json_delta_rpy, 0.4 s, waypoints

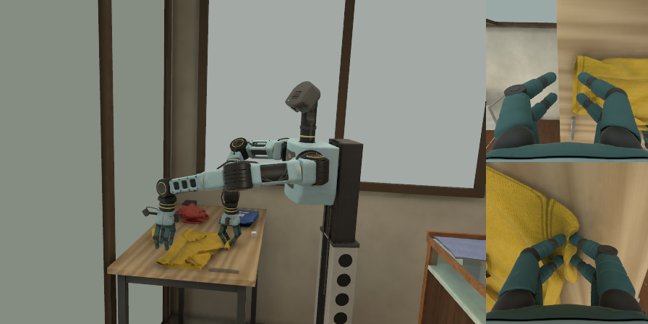R 350 -136 817, 1 0 -100, -94 35 -1, 3, tips 19 -8 132, 19 11 132, -19 11 131, -19 -12 131. L 604 135 907, 7 -1 -100, -15 -99 0, 30, tips 19 23 131, 19 -23 131, -19 -24 131, -19 23 131. Base. Camera 392 1498 1450, -5 -99 -16, -100 5 4

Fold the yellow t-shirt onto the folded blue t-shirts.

{"right": {"position": {"x": 0.1, "y": -0.8, "z": -2.7}, "rotation": {"roll": -0.1, "pitch": 0.4, "yaw": 0.0}, "grip": 0.00, "thumb": {"thumb_x": 0.0, "thumb_y": 2.8, "thumb_z": -0.3}, "index": {"index_x": 0.0, "index_y": -3.6, "index_z": -0.5}, "middle": {"middle_x": 0.0, "middle_y": -8.3, "middle_z": -0.2}, "ring": {"ring_x": 0.0, "ring_y": 6.6, "ring_z": 0.6}}, "left": {"position": {"x": 0.4, "y": -0.2, "z": 0.3}, "rotation": {"roll": -0.3, "pitch": -0.5, "yaw": 0.0}, "thumb": {"thumb_x": 0.0, "thumb_y": -0.1, "thumb_z": 0.0}, "index": {"index_x": 0.0, "index_y": -0.9, "index_z": 0.3}, "middle": {"middle_x": 0.0, "middle_y": 0.0, "middle_z": 0.1}, "ring": {"ring_x": 0.0, "ring_y": 0.1, "ring_z": -0.1}}, "base": {"forward": -0.1, "left": 0.0, "turn_left": 0.0}}
